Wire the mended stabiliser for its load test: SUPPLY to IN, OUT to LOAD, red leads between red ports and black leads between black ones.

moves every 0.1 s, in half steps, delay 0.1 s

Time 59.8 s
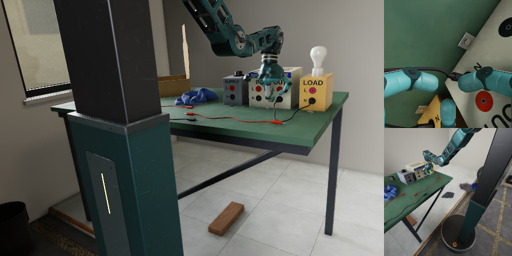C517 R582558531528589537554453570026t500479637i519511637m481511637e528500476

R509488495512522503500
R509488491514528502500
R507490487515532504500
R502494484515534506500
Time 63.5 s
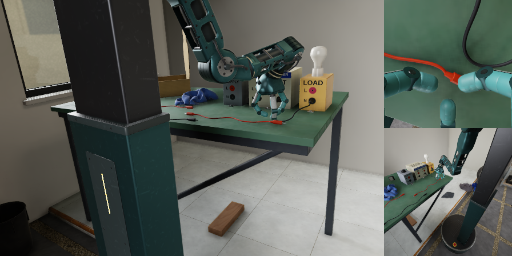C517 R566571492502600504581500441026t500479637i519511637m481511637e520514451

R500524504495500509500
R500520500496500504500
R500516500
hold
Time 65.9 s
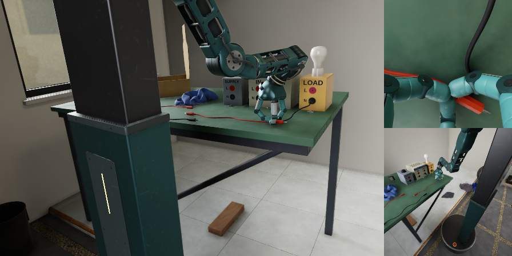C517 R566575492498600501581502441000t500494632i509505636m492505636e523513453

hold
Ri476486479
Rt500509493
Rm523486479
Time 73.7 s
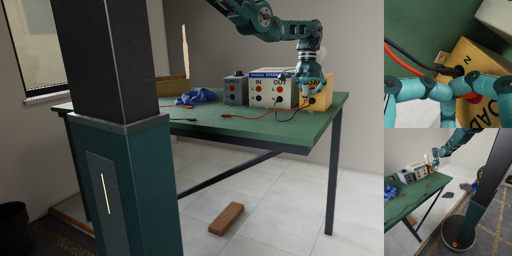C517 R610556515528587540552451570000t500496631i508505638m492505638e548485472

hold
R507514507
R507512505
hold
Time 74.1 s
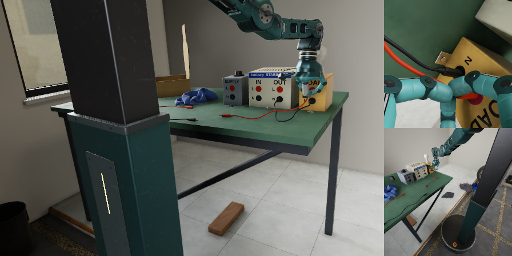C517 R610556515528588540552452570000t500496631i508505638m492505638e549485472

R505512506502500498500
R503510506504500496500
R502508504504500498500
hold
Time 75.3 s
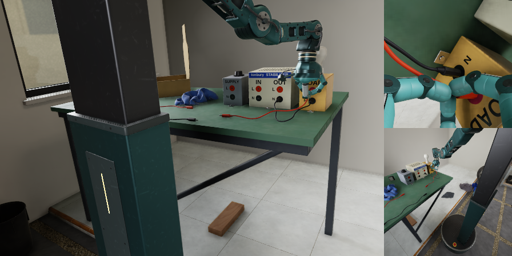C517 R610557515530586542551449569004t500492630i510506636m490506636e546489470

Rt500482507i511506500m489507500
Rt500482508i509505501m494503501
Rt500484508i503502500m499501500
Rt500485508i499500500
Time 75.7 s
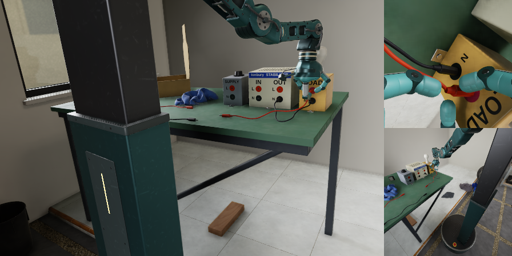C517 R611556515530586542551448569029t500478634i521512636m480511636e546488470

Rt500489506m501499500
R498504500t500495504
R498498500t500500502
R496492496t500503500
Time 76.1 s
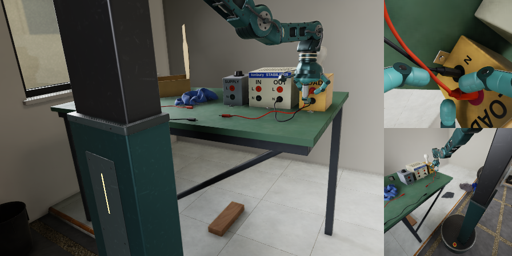C517 R611557515530586542551449569033t500469641i519511636m481511636e546489470

R493478491t500505499i499500501
R490466487t500507498
R491470489t500507497
R493478493t500506497
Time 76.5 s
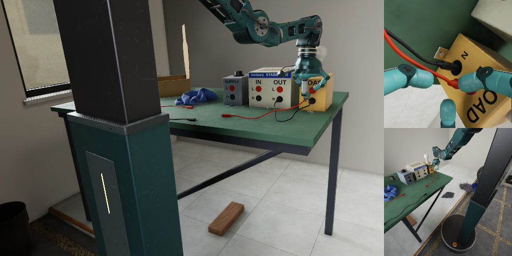C517 R609551513530586542551449569028t500476638i519511637m481511636e543493468

hold
hold
R500500500
hold
hold
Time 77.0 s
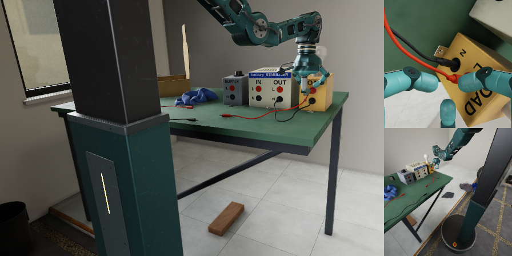C517 R608550512530586542551449569026t500479637i518511637m481511636e543493467

R492494505498494498500
R485488512496486496500
R476486521493478495500
R469486526491470493500
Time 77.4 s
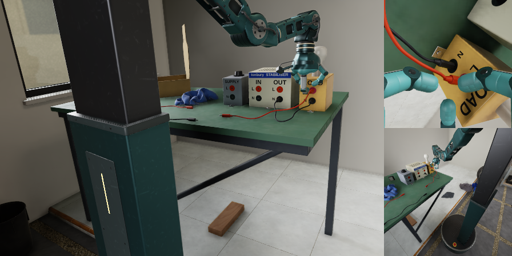C517 R605548515528586542543450575026t500479637i518511637m481511636e541494469

R465490528489466493500
R465494530489466493500
R463500526489466493500
R460504523489466493500
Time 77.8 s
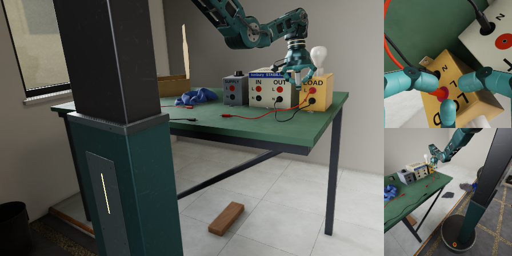C517 R599546520522588542522454586026t500479637i518511637m481511636e536496473

R456508519489466495500
R452510517489466495500
R447512516487466495500
R445514514487466495500
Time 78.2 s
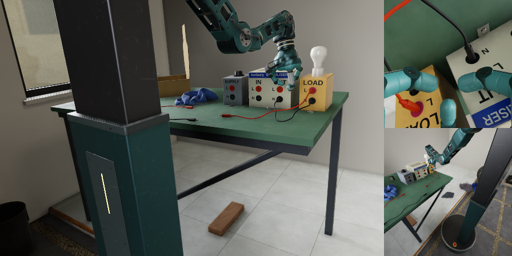C517 R587549525515591538494462592026t500479637i518511637m481511636e530500474

R445516512488466497500
R445516512488468497500
R443516512486468498500
R441516513486466498500
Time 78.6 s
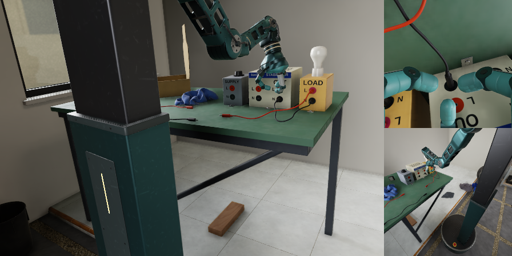C517 R574552527508595532469472591026t500479637i518511637m481511636e522504476

R441516511486466498500
R443514510485468496500
R441516511485466496500
R441514511486466498500
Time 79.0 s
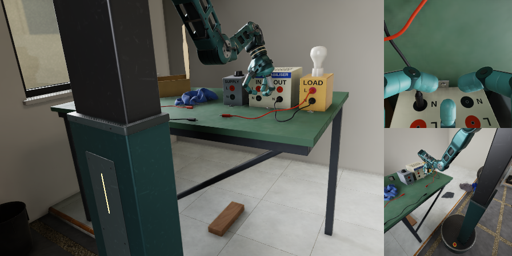C517 R561556529504597522446483582026t500479637i518511637m481511636e514507476

R443514508486468498500
R443514508486468498500
R440514507486466498500
R440514507486466498500
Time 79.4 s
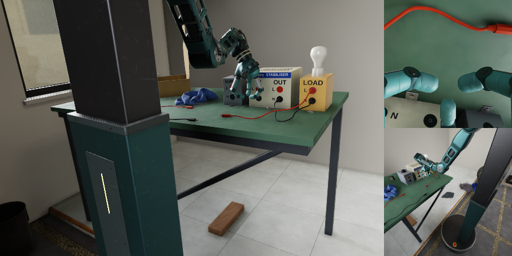C517 R548559531501599512427493568026t500479637i518511637m481511636e507509477

R442514506488468497500
R444514506488470497500
R452510505490472497500
R462508504492478499500
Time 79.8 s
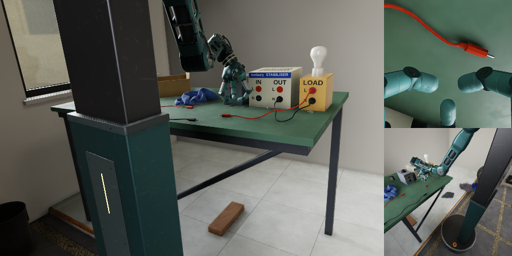C517 R537561532502600503414500551026t500479637i518511637m481511636e500511476

R472506503494484499500
R484504502496490498500
R492502501498496500500
hold
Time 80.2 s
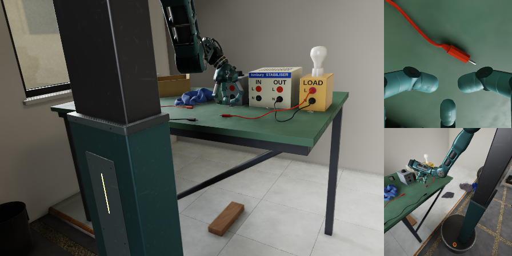C517 R532562532503600499409503541026t500479637i518511637m481511636e498511476

hold
hold
R507510487
R511522471
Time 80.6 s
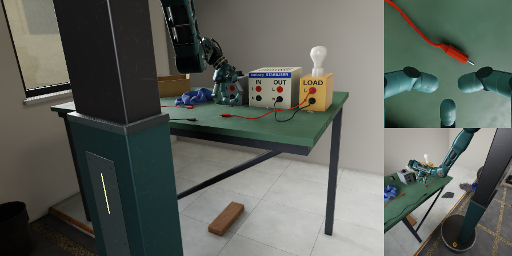C517 R533564530502600499409503542026t500479637i518511637m481511636e498511475

R513534458
R515538456
R511538471
R505536489
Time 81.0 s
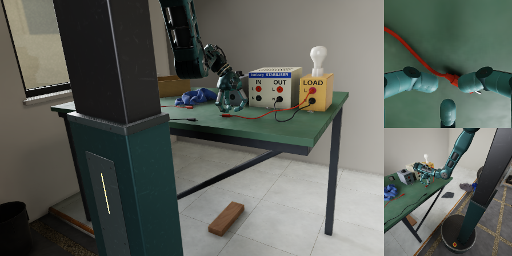C517 R535571523502600499409502542026t500479637i518511637m481511636e498515468

R500528498
R500518500
R500508500
hold
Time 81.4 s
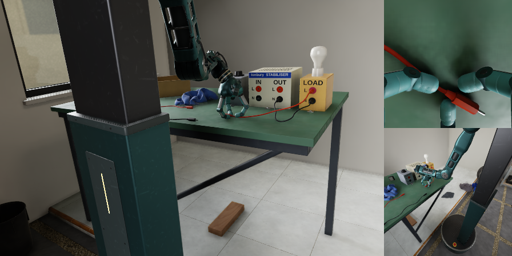C517 R535575523503600499409503542026t500479636i518511637m481511636e498515468

R498504502
Rt500499501
hold
hold
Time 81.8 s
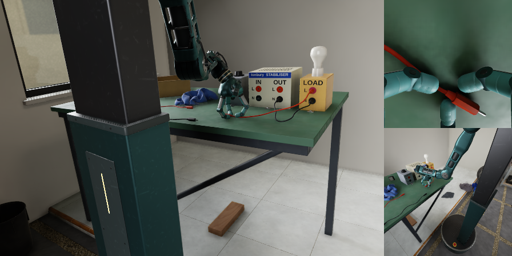C517 R535575523503600499409503542026t500479635i518511637m481511636e498515468

Rt500501501i497498499m502499500
Rt500504501i495497500m504498500
hold
Rt500498501i496498500m504498500
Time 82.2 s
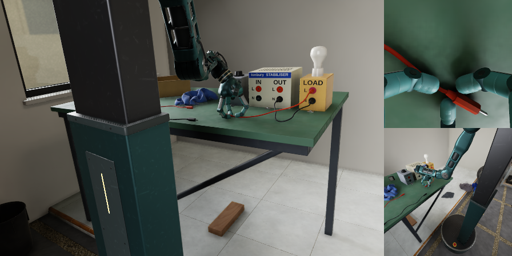C517 R536575523503600499409503542019t500482636i515509637m484509636e498515468

R498504500i495497500m504498500
Rm504498500
Ri495497500m504498500
Ri495497500m504498500
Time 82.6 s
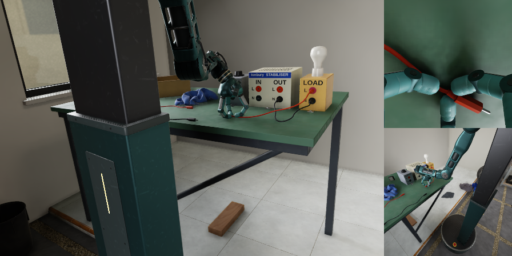C517 R535575523503600499409503542014t500480635i510506637m487507637e498515468

Rm505497500
Ri499499499
Rt500500501i498499498m502499498
Rt500505499i492495494m507496494
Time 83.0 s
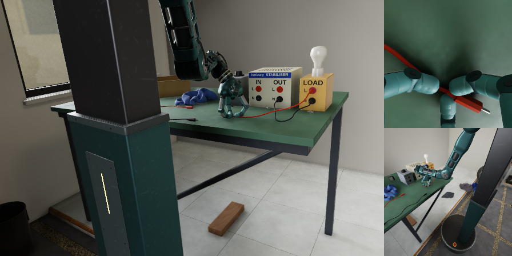C517 R535575523503600499409503542013t500480635i510506637m488507637e498515468

Rt500510495i485491487m514492488
Rt500515491i478488480m521488481
Rt500515491i478487479m522487480
Rt500509495
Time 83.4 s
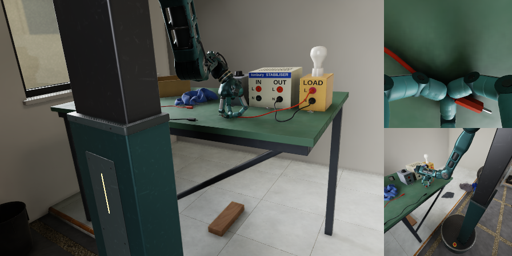C517 R535575523503600499409503542002t500492629i507504635m490506635e498515468

Rt500506497i478487480m522487481
Rt500506497i477487480
Rt500506496
Rt500507496i476486479m523487480
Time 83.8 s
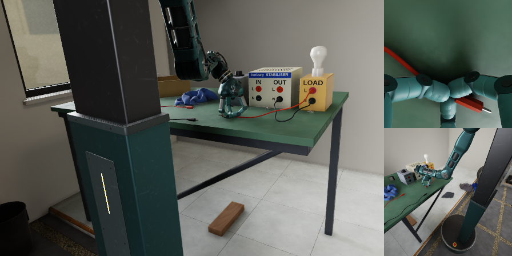C517 R535575523502600499409502542001t500493631i507504636m491505636e498515468

Ri476486478
Rt500508495
Rt500508494i475486477m524486479
hold
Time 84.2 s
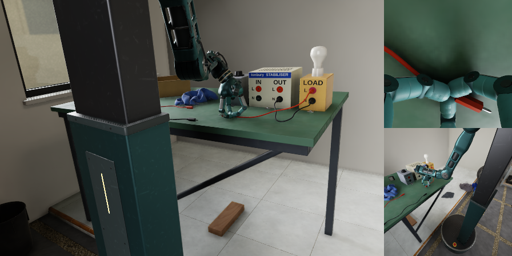C517 R535575523502600499409502542001t500493632i507504637m491505636e498515468

Rm524486478
Rt500508493
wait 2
R498494500
R498482500
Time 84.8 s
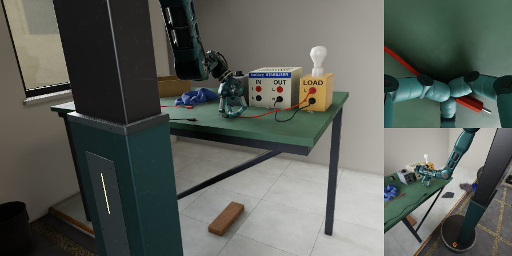C517 R535575523502600499409502542001t500493632i507504637m491505637e498515468

R500470502t500509493i474485475m524486477
R500464500
R500470500
R500480500m525486477
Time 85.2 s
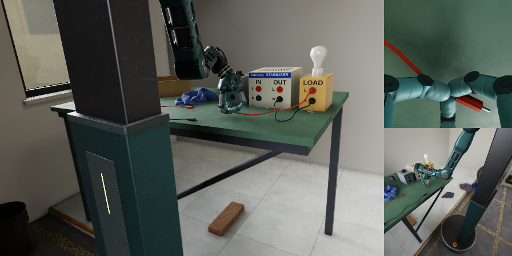C517 R535568523502600499409503542000t500494632i507504638m491505637e498515468

hold
Rm525486476
R500500500t500509492i473485474
hold
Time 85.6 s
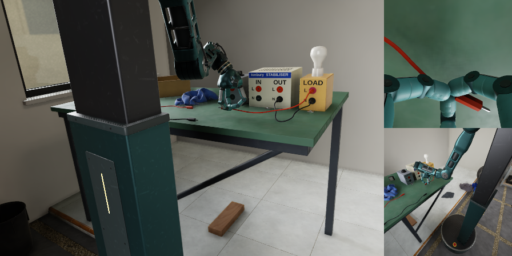C517 R535567523502600499409503542000t500494633i507504638m491505638e498515468

hold
hold
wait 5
R508496501502506502500
R518492502504514502500
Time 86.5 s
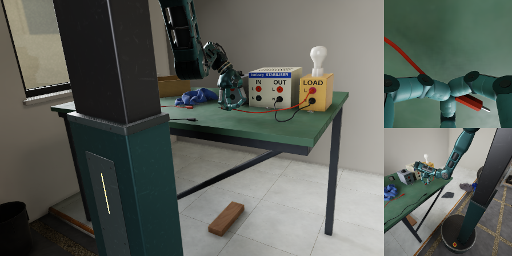C517 R536566523502600500411501545000t500494633i507504638m491505638e498515468

R528488503508522501500
R536486502512528503500
R541484504514532502500
R541484506514534502500m525485475
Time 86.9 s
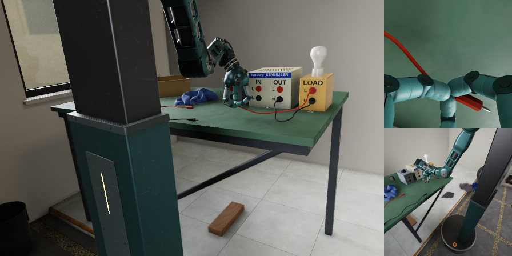C517 R543564524501600508420496560000t500494633i507504638m491505638e503513470

R541486504514534502500
R543486503514534502500
R543488503514534502500t500510492
R541488504514534502500
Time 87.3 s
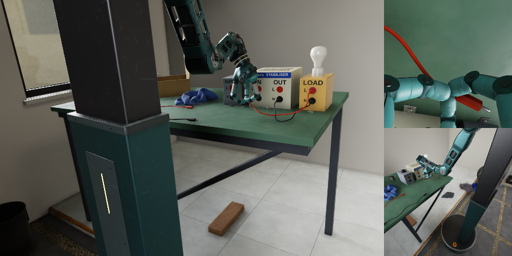C517 R553560525503598520441486580000t500494633i508504638m491505638e508511471

R543488503514534502500
R543492503514532502500
R541494504514532502500
R541494504514534502500
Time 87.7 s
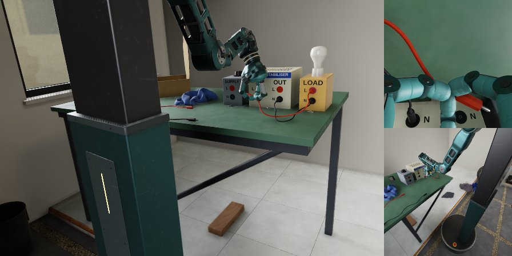C517 R562559526507596528460477589000t500494633i508504639m491505638e513509472

R540494502514534502500
R538494502514534502500
R536496502512534503500
R536498502512534503500
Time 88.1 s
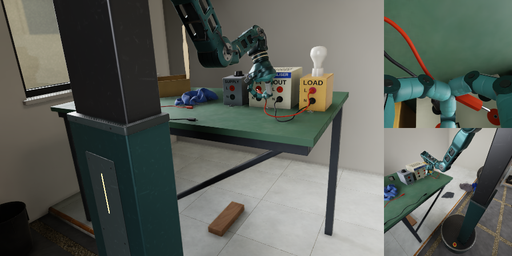C517 R570558527513593535485467593000t500494633i508504639m491505638e519507473

R535498504513534505500i472484473
R530498503511534505500
R527500503509534505500
R523502506507536507500t500509493i474485476m525486477
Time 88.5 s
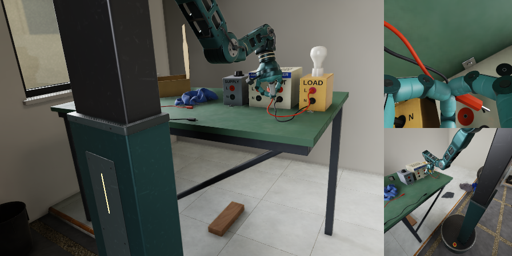C517 R578557528520590538511459591000t500494633i508504639m491505639e523504473

R517504508505536509500t500506494i476486479m522487480
R513506509503534510500t500504496i479488483m519489484
R507510509501534510500t500502497i482489486m516490487
R503512510501532510500t500500499i485491490m513492491
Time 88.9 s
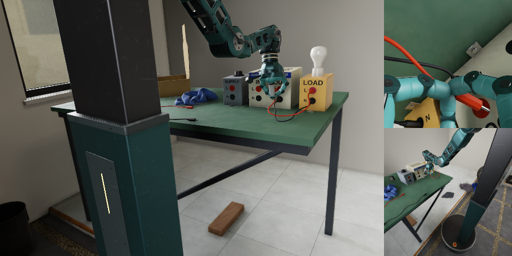C517 R581559529523591535538459583001t500493634i508504640m491505639e528500477

R503512508499528510500t500498501i488493493m510494493
R503510508499522510500
R501508506499516508500
R500504504500510504500
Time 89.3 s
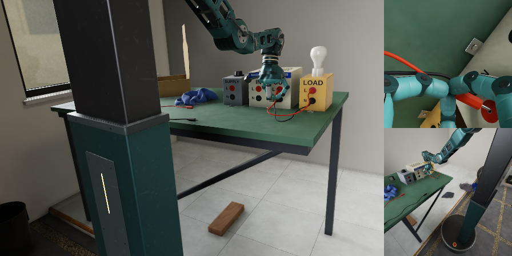C517 R581562531523593530555463574003t500491635i507504641m490506640e532495480

hold
hold
hold
hold
R506502501500502500500
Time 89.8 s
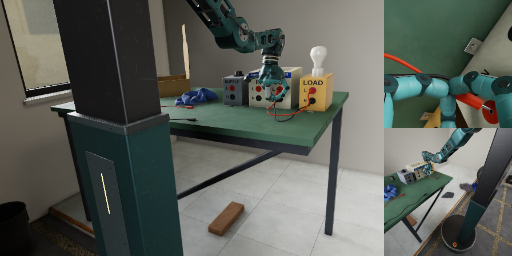C517 R581561531523593530556462574003t500491635i507504641m490506641e532495480

R511502505
R513500507
R511500505
R504500504
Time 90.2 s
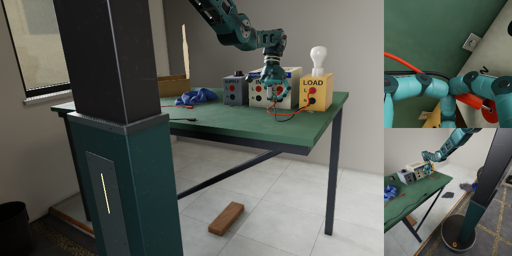C517 R583562532523593530557462573003t500491635i507504641m490506641e534492482

R502496502
R498488502
R496484500500498500500
R496480500
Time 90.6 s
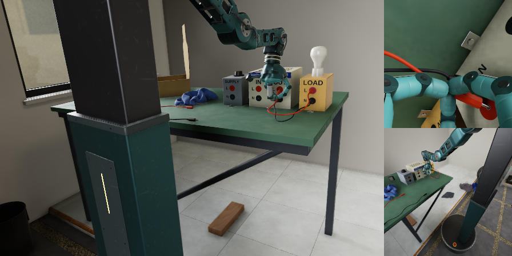C517 R583560532523593530556463574003t500491635i507504641m490506641e534492482

R498478502500496500500
R498476504
R501478506
R501486506
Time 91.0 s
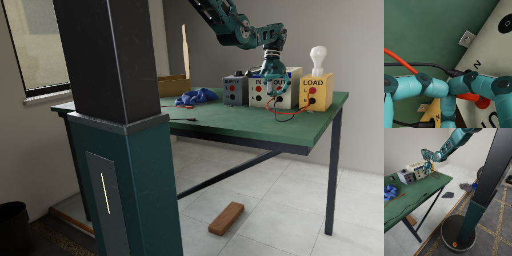C517 R582556532522593530555463575003t500491635i507504641m490506641e533493481

hold
hold
Ri488493491m512493491
Rt500501499i487493490m513493490
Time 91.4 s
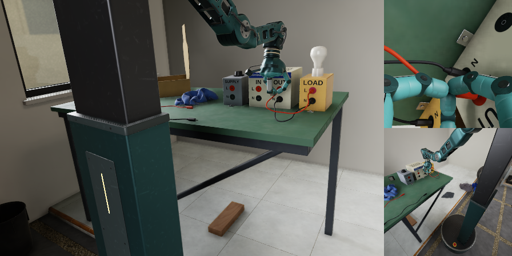C517 R583555532522593530555463575003t500491635i507504641m490506641e533493481

Rt500502499i487492490
R500498502500498500500i486492489m514492489
Rt500502498i485491488m515491488
Rt500502498m516491487
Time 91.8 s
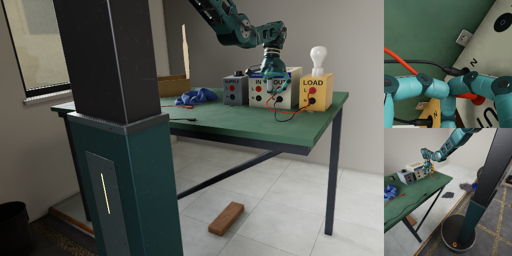C517 R583555532522593530555463575002t500492634i507504641m490506641e533492482

Rt500503498i484491487
Ri483490486m517490486
Rt500503498i482490485m517490485
R503500506t500503498m518490485
R507500511t500504498i481489484m519489484
